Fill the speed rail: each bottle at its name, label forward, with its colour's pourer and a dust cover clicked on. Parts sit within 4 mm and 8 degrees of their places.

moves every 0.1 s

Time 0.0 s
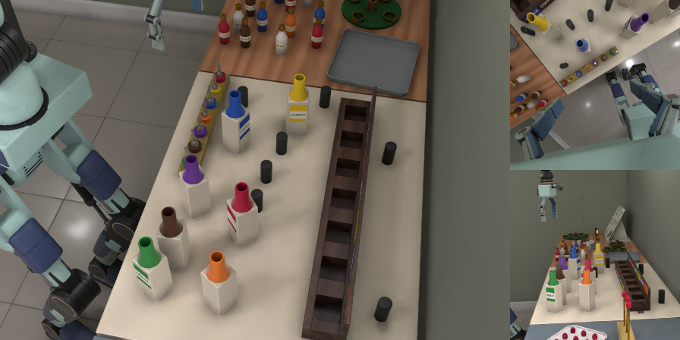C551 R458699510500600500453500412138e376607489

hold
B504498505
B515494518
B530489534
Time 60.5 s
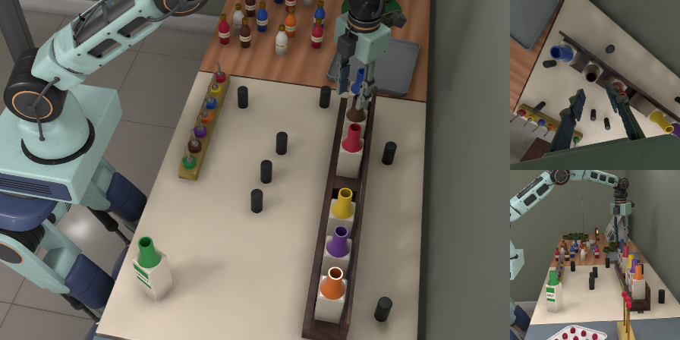C551 R549725488500600500562500421048e465639465

R459493465500503501500e465464476
R458496464500503501500
R459497464500504501500
R457498464500505501500
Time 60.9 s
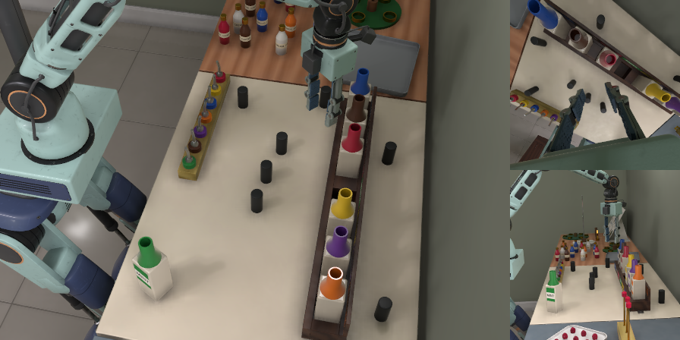C551 R531723473501600500558500418048e449624457

R458498465500505501500
R458498464500505501500
R458498464499505501500
R458498465499505501500
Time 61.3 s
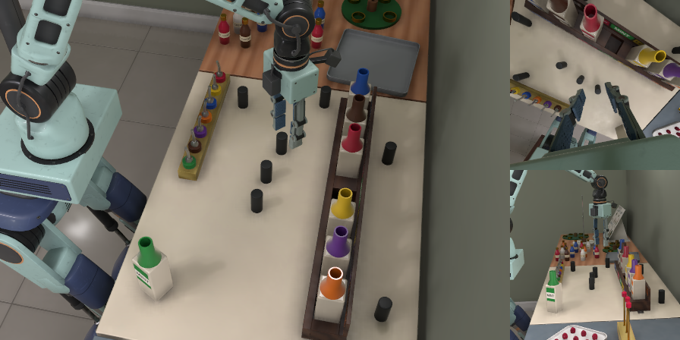C551 R512722457501600500551500414048e432615454

R458498465500505501500
R459499465500505501500
R459499463500505501500
R458498463500505501500
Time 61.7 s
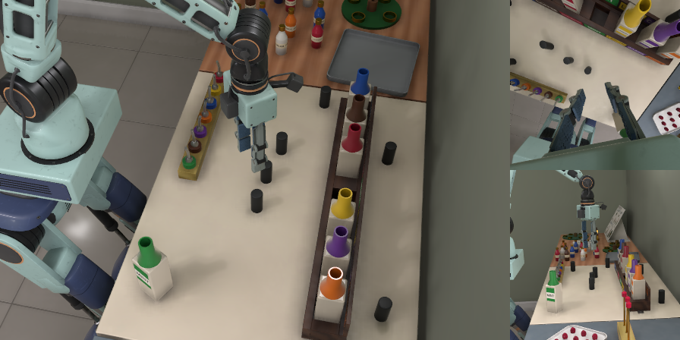C551 R494722442501600500545500410048e418609455

R458498464500505501500
R458499464499505501500
R459499464499504501500
R457499463499504501500
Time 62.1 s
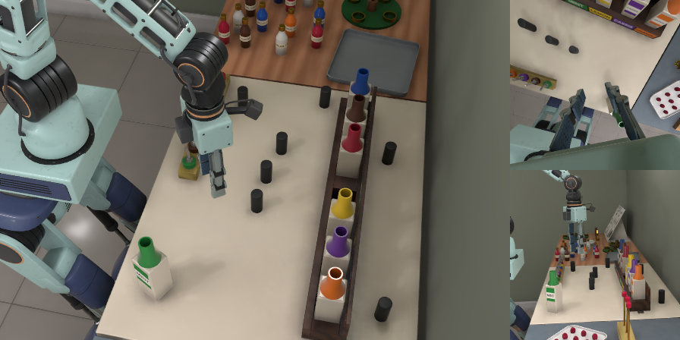C551 R476721426501600500538500408048e406607458

R457500464500504501500
R459501465500504501500
R460504465499503501500
R463507467499502501500
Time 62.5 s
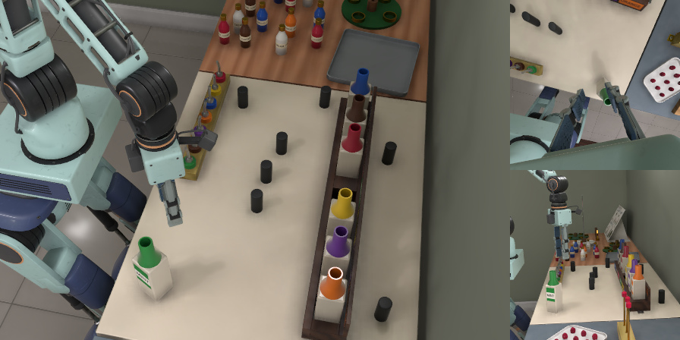C551 R457722411501600500533500406048e400606460

R468510472
R479512482
R490511492
R497507497
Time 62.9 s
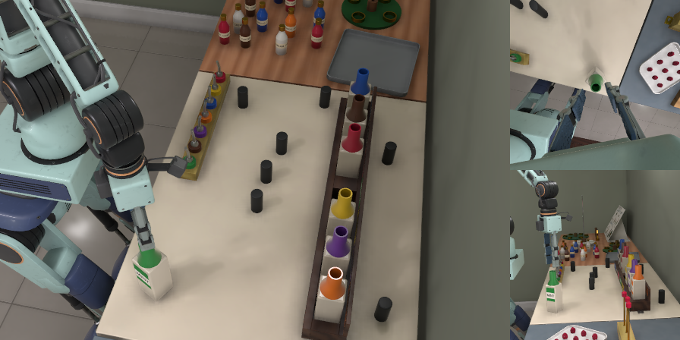C551 R447727403500600500532500405048e401607458

hold
R500500500
hold
hold
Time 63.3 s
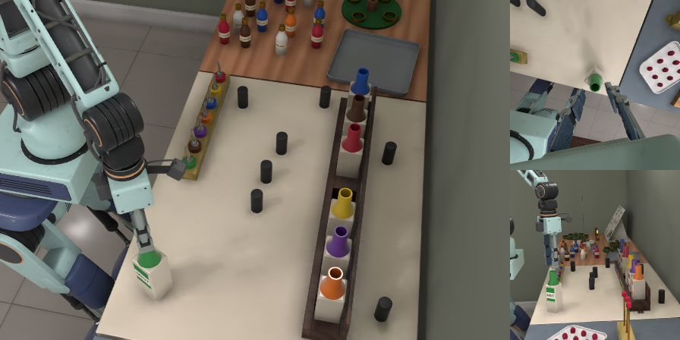C551 R447727402500600500532500405048e401607457

R501505500
R501510500
R500518500
R500523500
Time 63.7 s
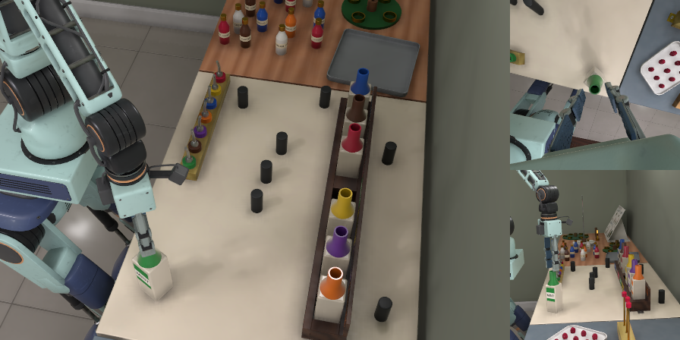C551 R447731402500600500532500405048e403607455

R500521500
R500513500500501500460
R499507501500501500460
R500504500500500499460
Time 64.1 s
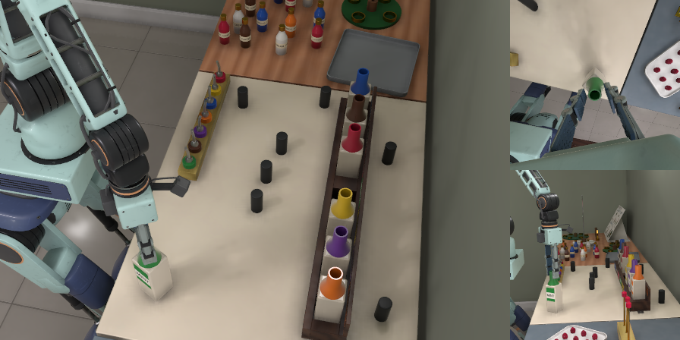C551 R447738402500600500531500405038e407608451

R500502500500500499462
R500500500500500500500
hold
hold
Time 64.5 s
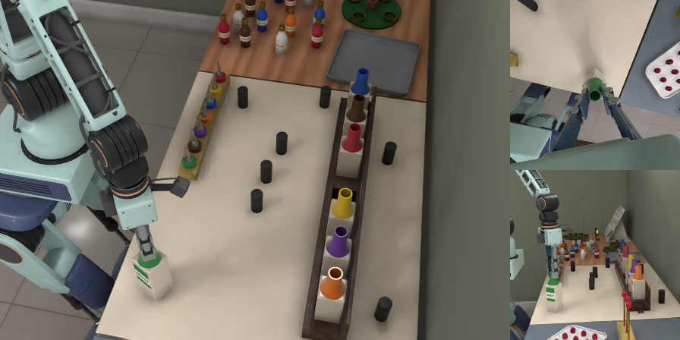C551 R447738402500600500532500405026e407608451

hold
hold
R500494500
R501488501
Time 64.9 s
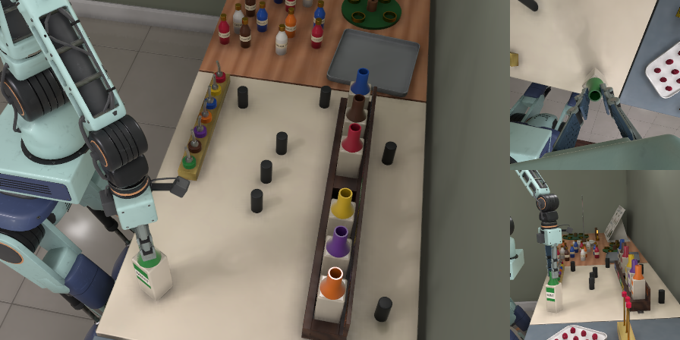C551 R447738402500600500532500405026e406608452

R506480505500501500500
R513475511500502500500
R523474519499504500500
R531477527500507500500
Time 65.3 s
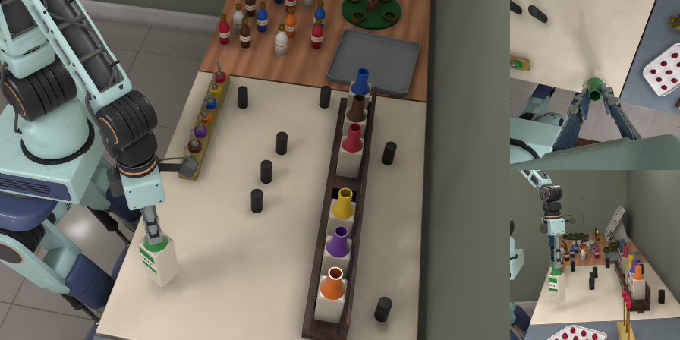C551 R453728407500600500528500404026e402607457

R537479533500509500500
R539481534500512499500
R540483534501514499500
R540485532501516499500
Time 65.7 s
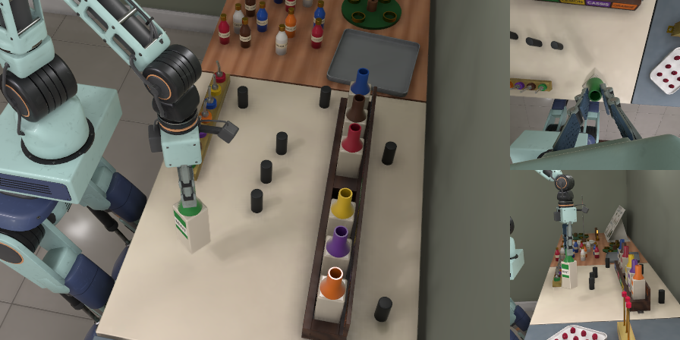C551 R469720421500600499511500401026e403607460

R541486531501517500500
R543487530500518500500
R546489527500518499500
R546491524501518499500
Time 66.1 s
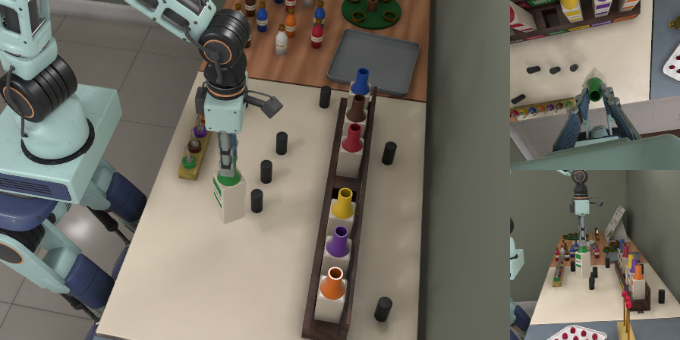C551 R488714434499600499485499401026e412608457

R548492522501518499500
R550494520500518499500
R551496517500518499500
R551497514500517499500
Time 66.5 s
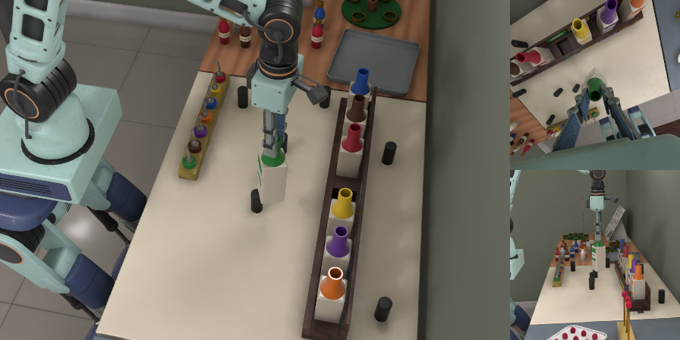C551 R510712443499600500459499409026e428613453

R552499511500516499500e541521492
R552502510500515499500
R553506510500514498500
R551512510500511498500
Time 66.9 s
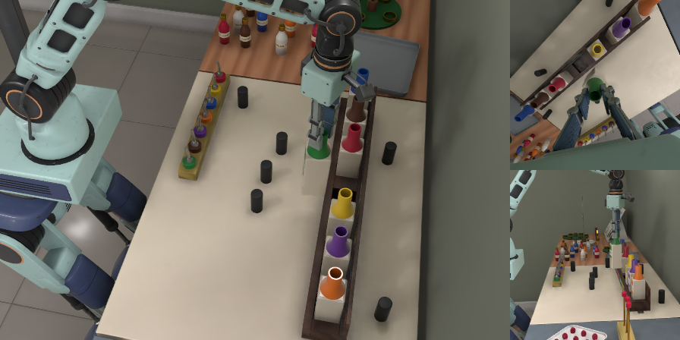C551 R533713448499600500439499421026e448624451

R542519508500508499500
R531523505500506499500
R517521502
R506514500500501498500
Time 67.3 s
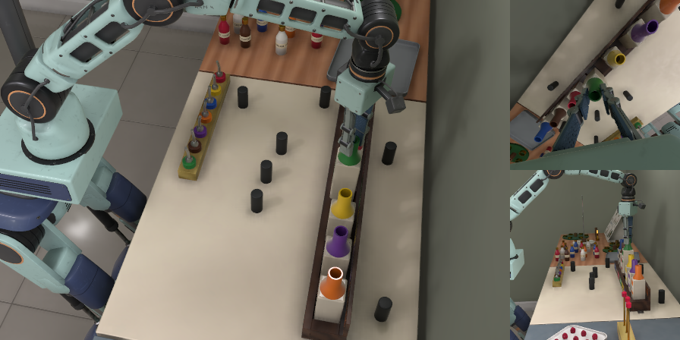C551 R546722450499600500432499426026e461635452

R501506500
hold
hold
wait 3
R500501499
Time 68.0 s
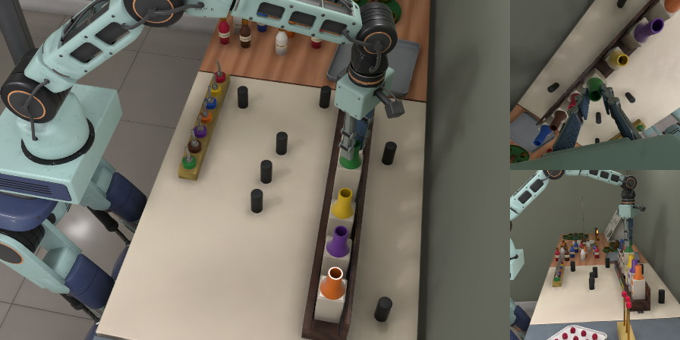C551 R547724450500600500432500427026e461635452

R500504499
R500509500
R501513500
R501515500
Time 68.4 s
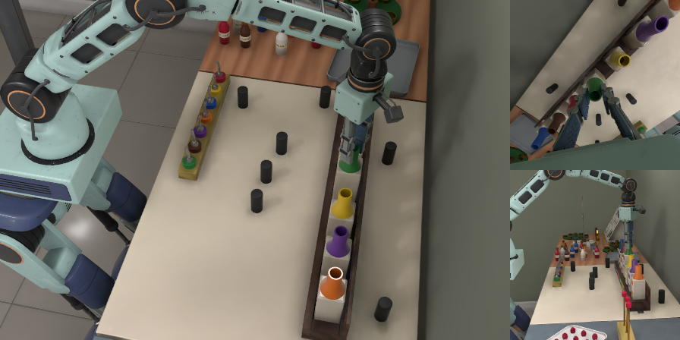C551 R547728450500600500432500427026e462636452

R500516500
R499516500
R499514500
R500509500
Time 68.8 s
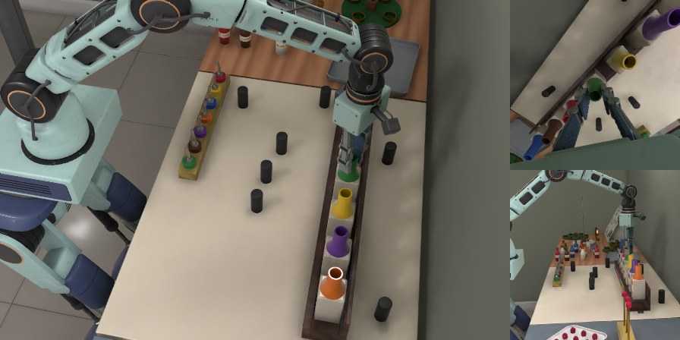C551 R547735450501600500432500427026e463638451

R500505500
R500502500
hold
hold
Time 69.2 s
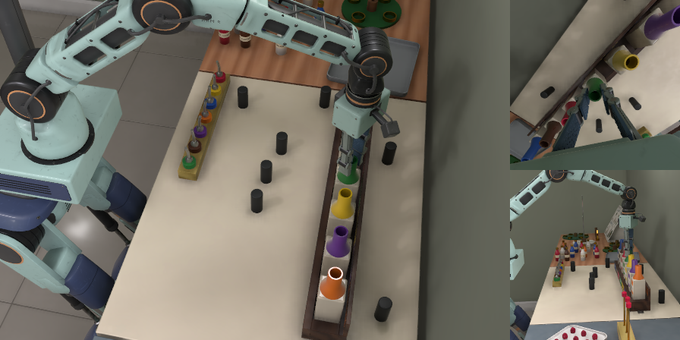C551 R547736450500600500432500427026e464638451

R500501500500500501522
R500500500
R500499500
hold
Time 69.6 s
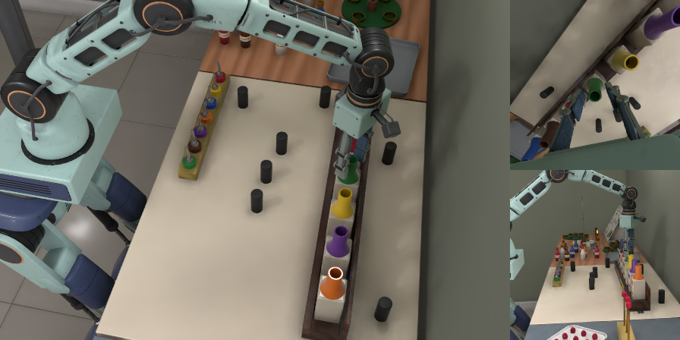C551 R547736450500600500432499427048e464639452

hold
hold
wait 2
R500494500
R499488500
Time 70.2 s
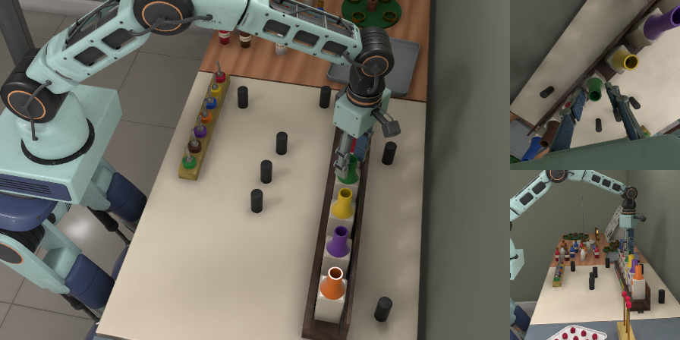C551 R547735450499600500432499427048e464639452

R498479501500501499500
R495474503
R484475508500502500500
R473483513500504501500
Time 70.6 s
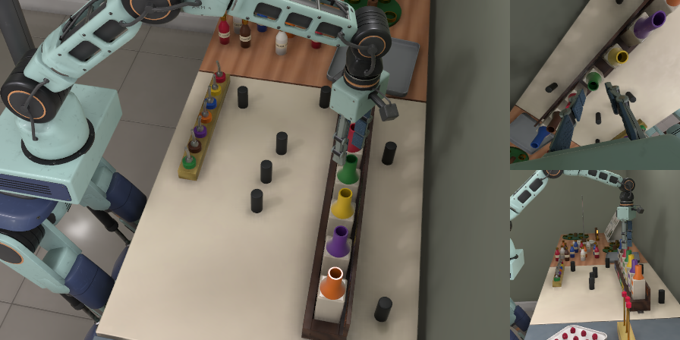C551 R544725452500600500431500428048e458633453

R463492518500506501500
R456499521500507500500
R454505522500509500500
R453508522500511501500
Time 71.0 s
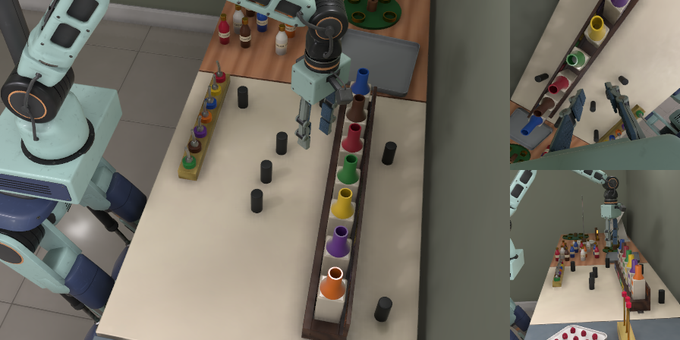C551 R526724460501600499423500436048e444621458

R455511522501512501500
R454512522501512501500
R454512522500511501500
R454513522500511501500
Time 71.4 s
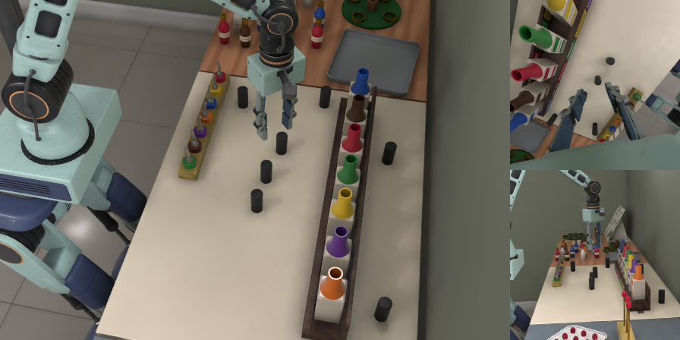C551 R506729470501600500413501450048e431614462

R454513522500512501500
R454513521500512501500
R454514522500512501500
R455515522500511501500
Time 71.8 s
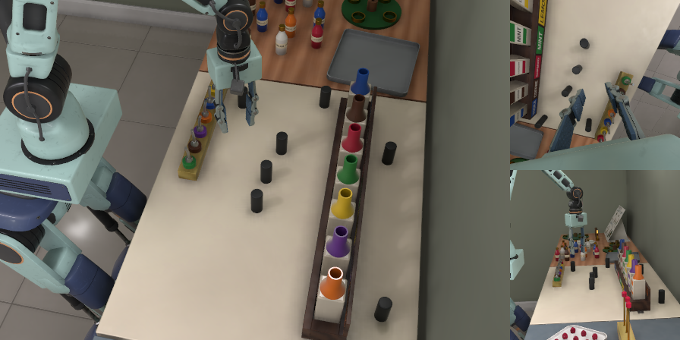C551 R486736480501600500406500467048e419610466

R456516521500509501500
R457518520501508501500
R462519518501506500500
R470520514500504500500
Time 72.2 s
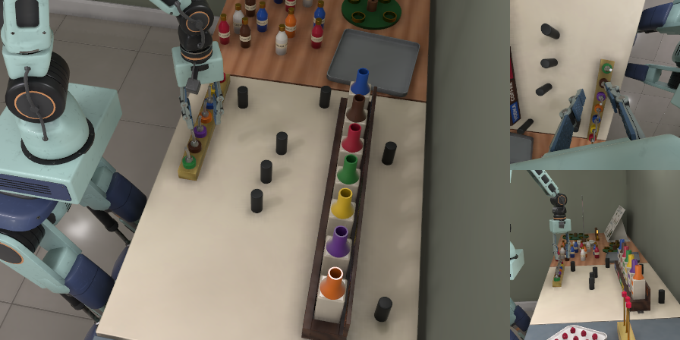C551 R468743488501600500402501479048e412608468

R481517509500502501500
R491512505
R497507502
hold
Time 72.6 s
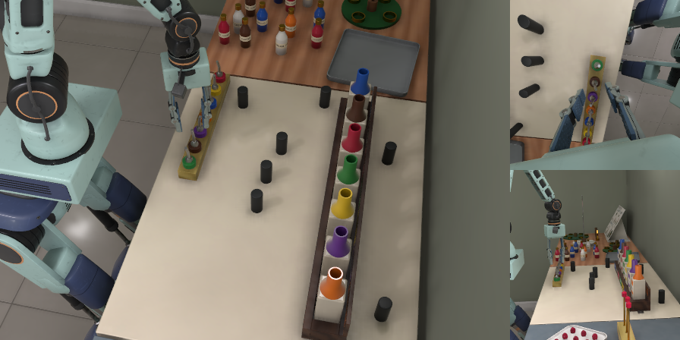C551 R462749491500600500402500481048e415609469

hold
hold
hold
R501504500
R501510500
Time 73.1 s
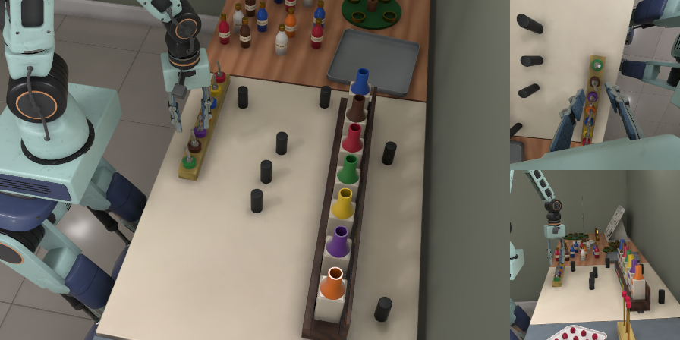C551 R462750491500600500402500480048e415609469

R500519500
R500526500
R500529500
R500528500e531512506
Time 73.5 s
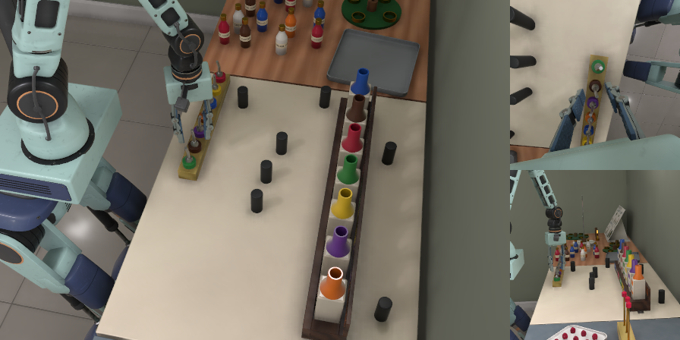C551 R463760491500600500402500480048e427612472

R500521500
R500514500500501499460
R500507500500501499460
R500503500500500500460
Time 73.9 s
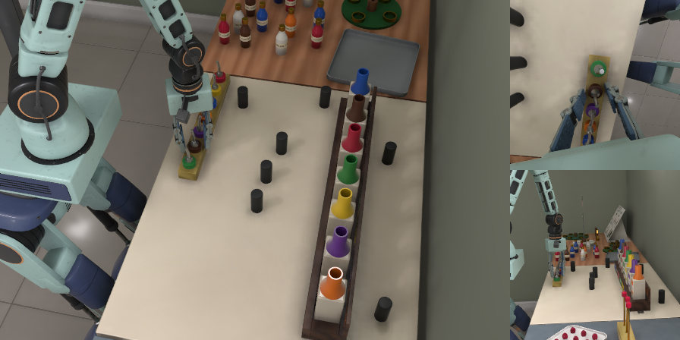C551 R462767491500600500402500481040e434616474

R500501500500500500460
R500501500
hold
hold
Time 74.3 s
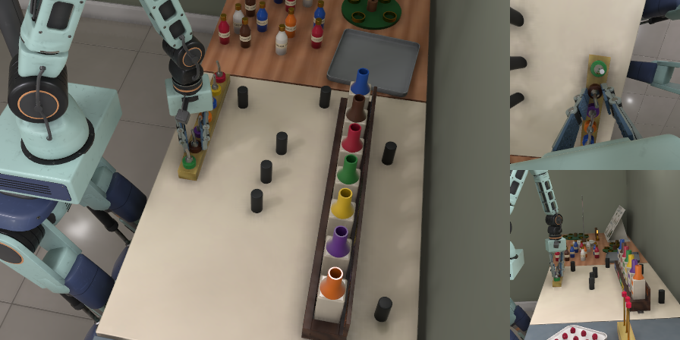C551 R463767491500600500402500481029e434616474

hold
hold
R500495500
R500489500
